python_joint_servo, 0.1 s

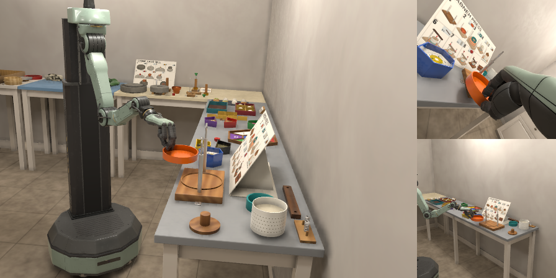R joints -12 18 101 1 -57 -11, 749 156 105, 44 -1 -90, 85 33 41, 0, tips 17 46 147, 29 63 149, 5 64 149, -14 52 67. Torso joints 653. Base. Camera 2195 -524 632, -82 50 -29, 51 86 5
arm.servo_j([-0.206, 0.315, 1.759, 0.019, -0.993, -0.193])
arm.gripper.move(0.000)
arm.move_thumb(0.017, 0.046, 0.147)
arm.move_index(0.029, 0.063, 0.149)
arm.move_middle(0.005, 0.064, 0.149)
arm.move_ring(-0.014, 0.052, 0.067)
torso.move(0.653)
base.move(0.000, 0.000, 0.000)

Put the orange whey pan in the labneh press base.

arm.servo_j([-0.190, 0.396, 1.621, -0.098, -0.931, -0.074])
arm.move_thumb(0.022, 0.071, 0.137)
arm.move_index(0.026, 0.048, 0.142)
arm.move_middle(0.006, 0.049, 0.141)
